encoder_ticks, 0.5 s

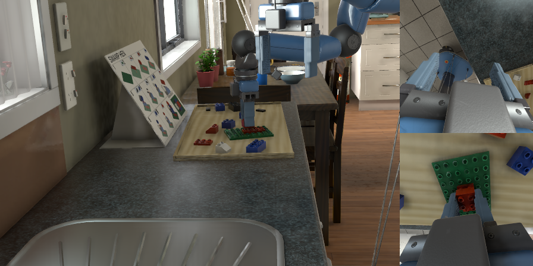R joints 6 12 88 0 -100 10, 508 -264 949, 0 0 -100, -29 -96 0, 30. L joints 1 50 65 0 -115 23, 687 222 1175, 0 0 -100, 41 -91 0, 94. Torso joints 837. Base. Camera 1273 1124 1342, -39 -88 -26, -91 42 -6
2122,2183,3052,2049,910,2164,30,2055,2622,2782,2047,740,2315,94,837,0,0,2048

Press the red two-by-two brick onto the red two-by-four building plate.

2122,2183,3040,2049,921,2164,0,2055,2622,2783,2047,740,2315,94,837,0,0,2048
